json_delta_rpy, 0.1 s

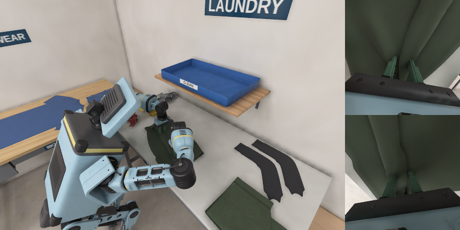R 495 -217 28, -8 0 -100, 98 -16 -8, 32. L 537 22 25, -9 0 -100, -100 0 9, 32. Base. Camera 73 -795 860, 46 66 -59, 80 -60 -6

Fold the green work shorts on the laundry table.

{"right": {"position": {"x": 0.0, "y": 0.0, "z": -0.6}}, "left": {"position": {"x": 0.0, "y": 0.0, "z": -0.8}}}
